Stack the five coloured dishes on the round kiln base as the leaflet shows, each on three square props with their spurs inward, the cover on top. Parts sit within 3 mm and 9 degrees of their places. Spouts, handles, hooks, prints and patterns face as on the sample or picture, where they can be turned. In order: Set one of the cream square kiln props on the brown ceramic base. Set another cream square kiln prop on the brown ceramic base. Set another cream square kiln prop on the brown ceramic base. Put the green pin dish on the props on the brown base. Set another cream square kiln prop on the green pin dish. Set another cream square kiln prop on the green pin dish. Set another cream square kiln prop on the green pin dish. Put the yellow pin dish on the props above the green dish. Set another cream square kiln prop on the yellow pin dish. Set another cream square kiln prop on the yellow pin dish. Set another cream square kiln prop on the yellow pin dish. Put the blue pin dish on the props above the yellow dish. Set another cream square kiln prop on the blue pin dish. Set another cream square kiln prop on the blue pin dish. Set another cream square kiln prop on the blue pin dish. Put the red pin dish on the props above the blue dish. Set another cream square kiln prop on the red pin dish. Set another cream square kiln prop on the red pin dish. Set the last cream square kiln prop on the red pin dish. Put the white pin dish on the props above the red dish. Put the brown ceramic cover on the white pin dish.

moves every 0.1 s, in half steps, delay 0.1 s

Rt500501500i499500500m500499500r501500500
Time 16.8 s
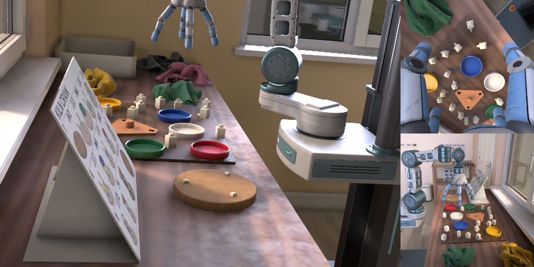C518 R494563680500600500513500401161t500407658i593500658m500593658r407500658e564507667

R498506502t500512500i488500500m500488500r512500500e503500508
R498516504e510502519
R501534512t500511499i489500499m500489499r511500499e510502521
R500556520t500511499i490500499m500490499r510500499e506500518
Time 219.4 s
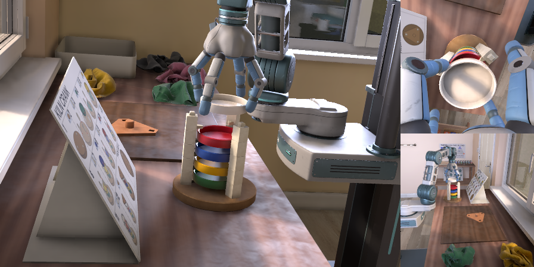C518 R519573538500600500590500456096t500444657i597500656m500559657r403500656e545514605

R500526500
R500524500
R500524502
R500522502
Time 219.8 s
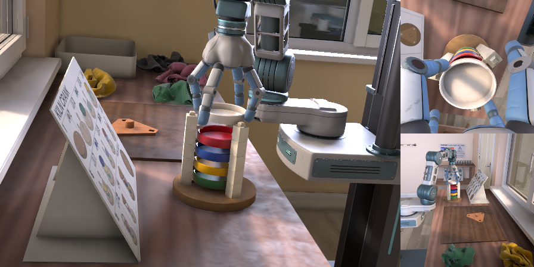C518 R519578538500600500590500456096t500444657i597500656m500559657r403500656e545514605

R500520500
R500514500
R500508500
hold
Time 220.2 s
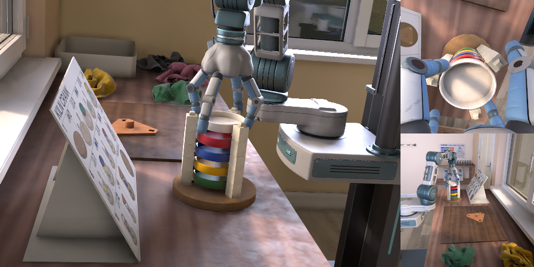C518 R519582538500600500590500456096t500444657i597500656m500559657r403500656e545514605

hold
Rm500487499
Rt500498501i504500498m500498501r496500498
Rt500472500i512500493m500524500r488500493
Rt500449491i520500487m500546492r480500487
Rt500445483i521500485m500551486r480500486
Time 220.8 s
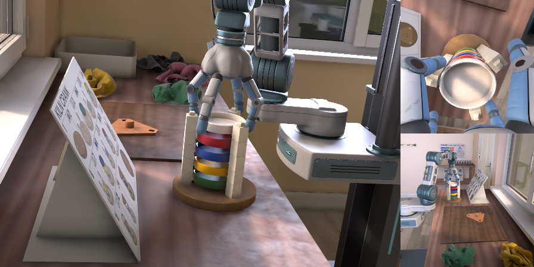C518 R519583538500600500590500456123t500428659i604500653m500570659r396500652e545514605

Rt500466485m500543481r486500489
Rt500483490
Rt500492494
hold
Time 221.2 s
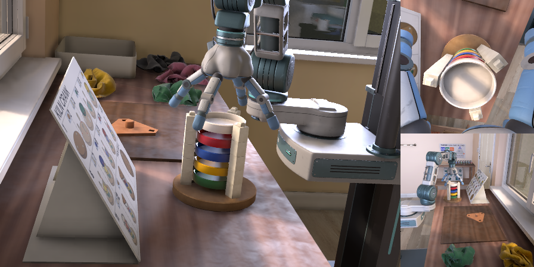C518 R519583538500600500590500456161t500383643i621500640m500617642r380500640e545514605

Rt500506503i494500504m500493504r507500504
R500490502t500513509i487500509m500487509r513500509
R500478504t500513509i488500508m500487509r513500509
R501456510t500511508i490500507m500489508r511500508
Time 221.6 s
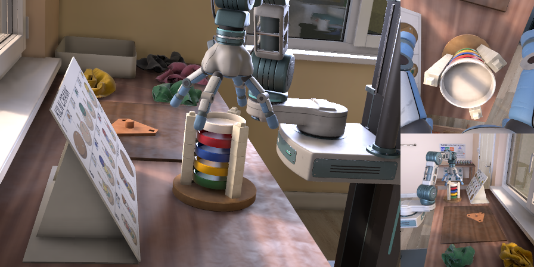C518 R519582539500600500590500456161t500389646i614500645m500613645r388500646e545514606

R496442520t500514509i492500505m500488508r514500509
R478446546t500513507i485500509m500486508r513500507
R457462575t500514505i485500508m500486506r514500505
R443484590t500512502i487500506m500487504r512500503
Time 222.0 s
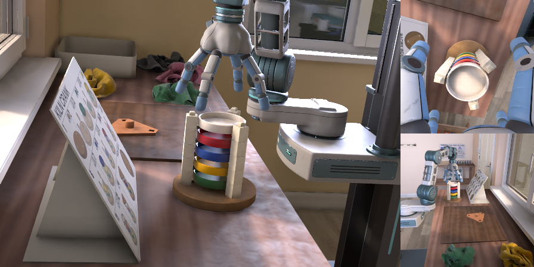C518 R517572543500600500590500457161t500403656i604500652m500601654r402500655e546512610

R441504594t500513501i489500503m500490502r512500502
R441518594t500511500i487500501m500486501r513500500
R439524594t500511500i488500500m500488500r512500500
R441530592t500510500i489500500m500489500r511500500
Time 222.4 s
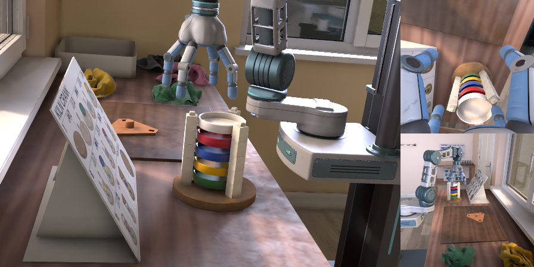C518 R503572565500600500590500456143t500421658i585500658m500583658r419500658e544510623

R441534590t500511500i489500500m500489500r511500500
R443536590t500510500i489500500m500489500r511500500
R443540590t500510500i489500500m500489500r511500500
R444544588t500511500i489500500m500489500r511500500
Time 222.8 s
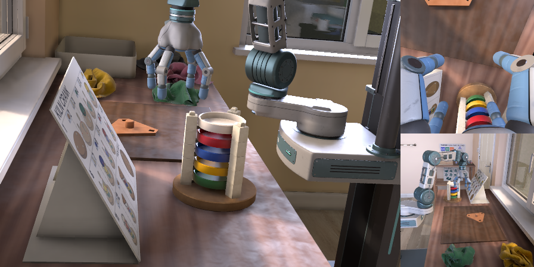C518 R493579582500600500590500456120t500433658i573500658m500571658r430500658e543510633

R444544586t500511500i489500500m500489500r511500500
R444544586t500511500i489500500m500489500r511500500
R442546588t500512500i489500500m500489500r512500500
R442546588t500513500i488500500m500488500r512500500
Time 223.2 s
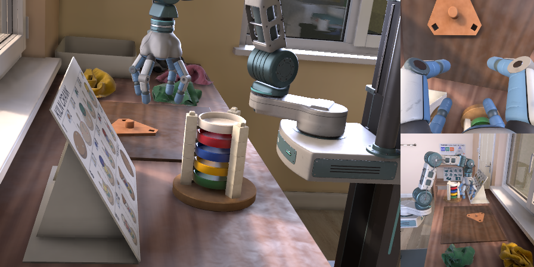C518 R479589603501600500590499457090t500448658i559500658m500557658r445500658e540511640

R444544586t500513500i488500500m500488500r512500500
R444544586t500506500i488500500m500487500r513500500
R446546584t500506500i487500500m500487500r511500500
R455546571t500504499i488500499m500494499r506500499
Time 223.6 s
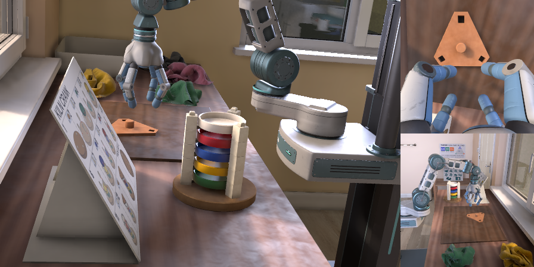C518 R467599621501600500590499457063t500461658i545500658m500543658r459500658e533514645

R465542554i494500499m500494499r504500499
R479532532t500502499m500497499
R488524517t500504499i496500499m500493499r507500499
R497512506t500500501i498500500m500499500r501500500
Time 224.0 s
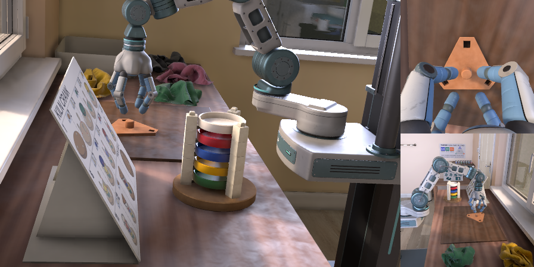C518 R461607631501600500590499456052t500465657i537500657m500536657r465500657e527518648

Rt500502499i496500499m500497499r503500499
Rt500498501i500500501m500502501r498500501
Rt500499500r498500501
hold
R500506500t500505500i495500500m500495500r505500500
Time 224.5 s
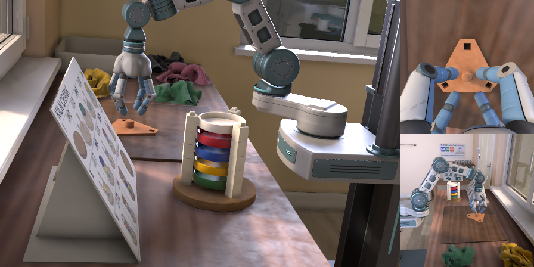C518 R461608632500600500590500456050t500465657i535500657m500534657r466500657e526519649

R500516500t500505500r505500500
R500530500t500505500i495500500m500495500r505500500
R500540498t500505500i495500500m500495500r505500500
R500540498t500505500i495500500m500495500r505500500
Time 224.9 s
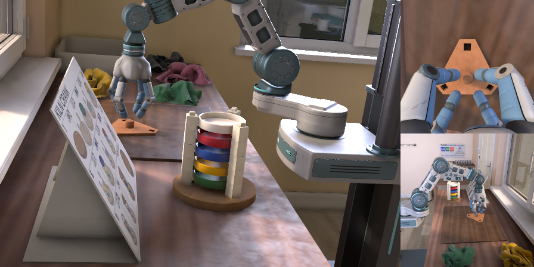C518 R461611632500600500590500456041t500470657i531500657m500530657r470500658e525519648

R500530500t500505500i495500500m500495500r505500500
R502520500t500505500i495500500m500495500r505500500
R500508500t500505500i495500500m500495500r505500500
Rt500505500i495500500m500495500r505500500
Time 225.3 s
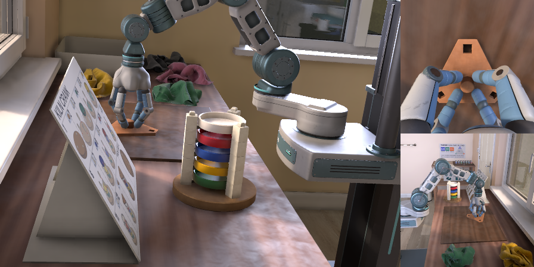C518 R461618631500600500590500456031t500475657i526500657m500525657r475500658e523521648

Rt500505500i495500500m500495500r505500500
Rt500501500i495500500m500495500r505500500
Rt500502498i496500498m500496498r504500498
R500496500t500508496i489500494m500488494r511500494
